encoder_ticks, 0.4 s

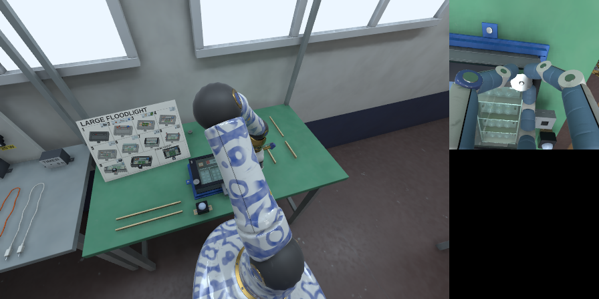R joints -18 45 -44 117 51 38 143, 449 -131 881, 1 -2 -100, -92 40 -2, 16, tips 0 -16 146, 11 2 145, -14 16 144. Torso joints 585. Base. Camera 13 128 1605, 61 -19 -77, -29 -96 0
1847,2555,1545,3381,2623,2483,3676,16,0,-16,146,11,2,145,-14,16,144,585,0,0,2048

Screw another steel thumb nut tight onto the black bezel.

1838,2558,1537,3382,2632,2486,3711,1,1,7,132,-14,2,130,-1,-17,127,585,0,0,2048
